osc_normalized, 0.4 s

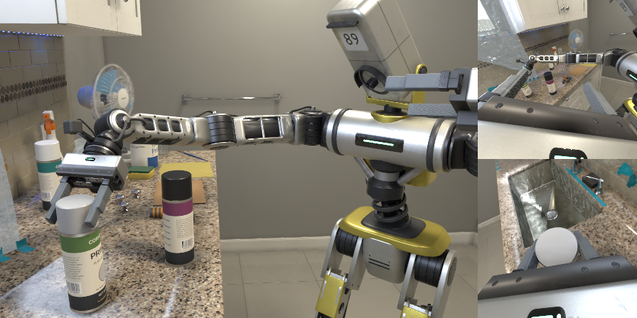R 756 -262 186, 70 40 -59, 50 -87 0, 63. L 400 148 389, 2 -100 -7, -91 1 -42, 110. Camera 1041 359 464, -73 -63 -27, -66 76 0

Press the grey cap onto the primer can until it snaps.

[0.004, 0.000, -0.034, 0.000, 0.000, 0.000, 0.04, 0.000, 0.000, 0.000, 0.000, 0.000, 0.000, -1.00]
